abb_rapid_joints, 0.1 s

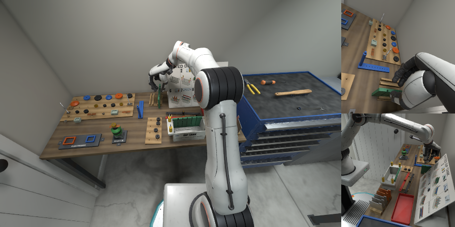R joints -10 35 71 19 67 -93, 727 238 159, 0 0 -100, 38 92 0, 23, tips 22 44 176, 34 88 178, 9 89 178, -14 57 94, -30 55 84. Torso joints 496. Base. Camera 21 158 710, 66 0 -75, 1 -100 0
MoveAbsJ [-9.5,35.4,71.4,18.8,67.3,-92.7], vmax, fine, tool0;
g_MoveTo 23.4;
Set_thumb [21.8,43.8,176.1];
Set_index [34.2,88.3,177.9];
Set_middle [8.5,88.6,177.6];
Set_ring [-14.3,57.1,93.9];
Set_little [-30.5,55.3,84.4];
Set_torso [495.8];
Set_base [0.0,0.0,0.0];

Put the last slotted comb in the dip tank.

MoveAbsJ [-8.6,45.8,56.5,14.7,81.3,-105.0], vmax, fine, tool0;
g_MoveTo 24.0;
Set_thumb [21.8,43.7,176.1];
Set_ring [-14.4,57.1,94.1];
Set_little [-30.0,55.3,84.3];
Set_base [-0.1,-0.1,0.0];
